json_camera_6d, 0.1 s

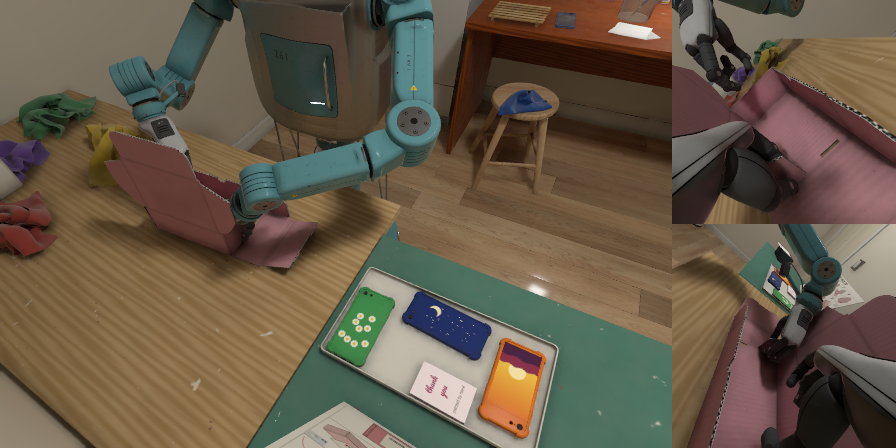R -339 -104 865, -2 71 71, 58 58 -57, 36, tips 15 11 112, 15 82 113, 6 43 74. L -207 27 858, 5 66 75, 91 28 -32, 0, tips 16 -42 122, 21 -54 124, 5 -56 123. Base. Camera 664, -6 -66 -75
{"right": {"position": [-0.339, -0.104, 0.865], "rotation": [0.812, -0.401, 0.424, 0.583, 0.583, -0.566], "gripper": 0.036, "thumb": [0.015, 0.011, 0.112], "index": [0.015, 0.082, 0.113], "middle": [0.006, 0.043, 0.074]}, "left": {"position": [-0.207, 0.027, 0.858], "rotation": [0.419, -0.695, 0.584, 0.906, 0.282, -0.316], "gripper": 0.000, "thumb": [0.016, -0.042, 0.122], "index": [0.021, -0.054, 0.124], "middle": [0.005, -0.056, 0.123]}, "base": [0.000, 0.000, 0.000]}

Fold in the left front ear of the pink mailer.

{"right": {"position": [-0.335, -0.086, 0.874], "rotation": [0.711, -0.477, 0.516, 0.703, 0.502, -0.504], "gripper": 0.036, "thumb": [0.014, 0.012, 0.112], "index": [0.015, 0.083, 0.113], "middle": [0.007, 0.043, 0.074]}, "left": {"position": [-0.206, 0.030, 0.862], "rotation": [0.421, -0.697, 0.580, 0.905, 0.279, -0.322], "gripper": 0.000, "thumb": [0.020, -0.063, 0.112], "index": [0.020, -0.036, 0.115], "middle": [0.005, -0.052, 0.122]}, "base": [0.000, 0.000, 0.000]}
